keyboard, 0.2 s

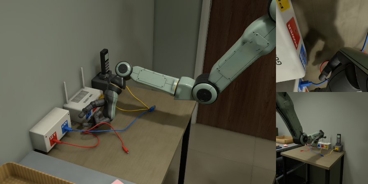R -220 756 987, -85 17 -49, 33 91 -25, 10, tips 20 35 149, 21 77 150, 8 53 90, -13 48 80. Base. Camera 1608, 0 53 85, 100 0 0

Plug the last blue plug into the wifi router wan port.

> d17 r6 w8 i3 q3
